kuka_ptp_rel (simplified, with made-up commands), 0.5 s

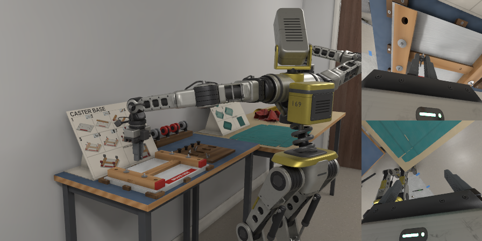R joints 23 110 0 114 -63 103 -157, 292 -408 319, 0 0 -100, 0 -100 0, 110. L joints 85 107 -97 80 94 -79 -3, 223 660 93, 0 -1 -100, 43 -90 1, 13. Torso joints 398. Base. Camera -991 1247 506, 82 -53 -19, -54 -84 0

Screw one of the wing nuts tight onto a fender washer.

R: PTP_REL {A1 0.08, A2 -0.02, A3 -0.06, A4 0.01, A5 -0.01, A6 0.02, A7 -0.01}
L: PTP_REL {A1 -0.68, A2 -5.87, A3 -0.82, A4 -17.80, A5 3.51, A6 -0.10, A7 -11.39}
L: GRIP(0.4)
